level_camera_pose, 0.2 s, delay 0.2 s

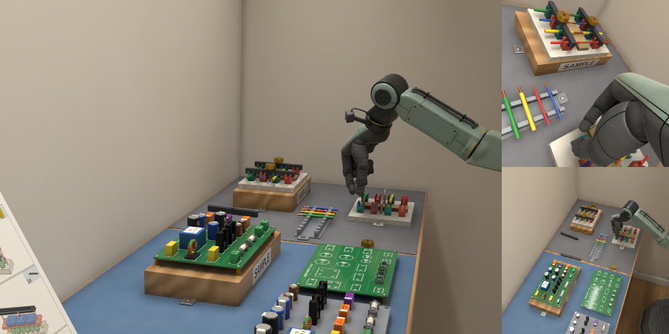R 270 392 1613, 2 99 -17, -32 17 93, 4, tips 19 40 149, 21 73 150, 8 53 90, -13 48 79. Base. Camera 1320, 0 21 98, 100 -2 0
R567598653502599483468517593004t500500500i500500500m500500500r500500500 B500500500

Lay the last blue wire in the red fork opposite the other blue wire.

R564598656501598479494521598000t501503499i501497500m500499500
